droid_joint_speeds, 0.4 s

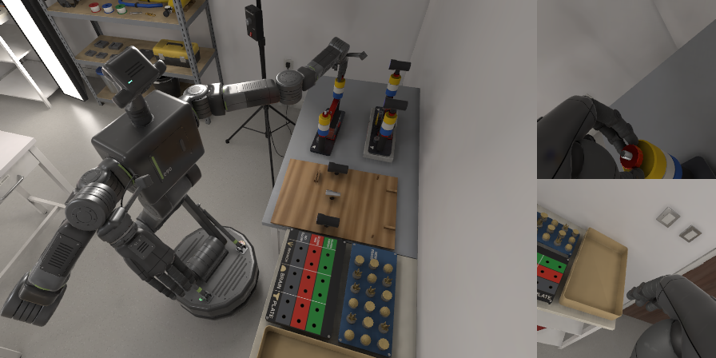R joints 98 64 -48 115 -95 109 -134, 381 -306 450, 0 0 -100, 100 0 0, 96, tips 15 -12 123, 21 106 124, 4 106 125, -13 107 122, -28 104 102. L joints 92 37 87 46 -104 -58 23, 304 839 229, 0 0 -100, 23 -97 0, 22, tips 14 -26 125, 24 -64 126, 6 -63 126, -9 -40 66, -22 -39 60. Torso joints 380. Base. Camera 743 -406 1126, -36 50 -79, 84 53 -5

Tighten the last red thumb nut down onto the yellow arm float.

[0.00, 0.00, 0.00, 0.00, 0.00, 0.00, 0.00, 0.00, 0.000, 0.000, 0.000, 0.000, 0.000, 0.000, 0.000, 0.000, 0.000, 0.000, 0.000, 0.000, 0.000, 0.000, 0.000, 0.48, 0.09, 0.44, 0.32, 0.48, 0.34, -2.09, 0.98, 0.003, -0.052, -0.015, -0.004, 0.019, -0.006, 0.000, 0.017, -0.010, -0.001, 0.000, -0.010, 0.002, -0.001, -0.009, -0.001, 0.000, 0.000, 0.000]
